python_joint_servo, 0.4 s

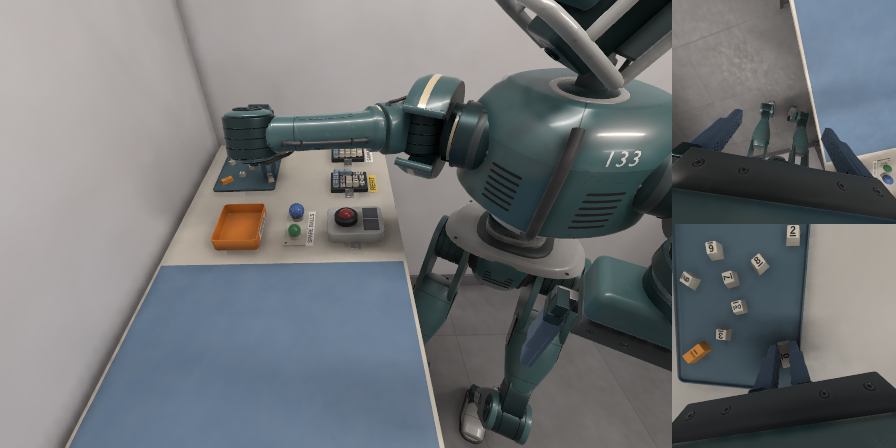R joints 97 45 103 100 91 55 -13, -7 -688 26, -19 -21 -96, -73 69 0, 14. L joints 119 26 -92 96 -63 98 -108, 411 68 276, 0 0 -100, 0 -100 0, 110. Torso joints 372. Base. Camera 633 -68 586, -63 -39 -67, -50 87 -3
right.servo_j([1.700, 0.791, 1.789, 1.744, 1.597, 0.969, -0.218])
right.gripper.move(0.014)
left.servo_j([2.073, 0.447, -1.601, 1.680, -1.099, 1.703, -1.883])
left.gripper.move(0.110)
torso.move(0.372)
base.move(0.000, 0.000, 0.000)

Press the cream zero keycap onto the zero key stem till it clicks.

right.servo_j([1.718, 0.749, 1.668, 1.787, 1.508, 1.068, -0.035])
right.gripper.move(0.012)
